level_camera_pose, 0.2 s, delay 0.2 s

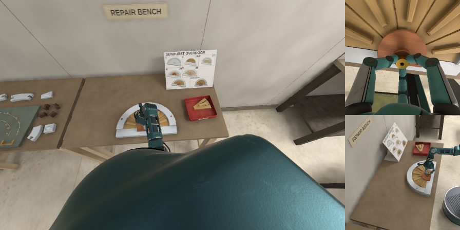R -188 811 378, 1 100 -1, 96 -1 -28, 22, tips 0 -20 150, 16 9 150, -17 10 151. Base. Head -37 61. Camera 1720, 0 87 49, 100 0 0
R453703344501600499596499472022t500500500i500500500m500500500 B500500500 E500500

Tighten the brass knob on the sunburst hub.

R453703344500600500573500432025t500499500i502501501m498500501
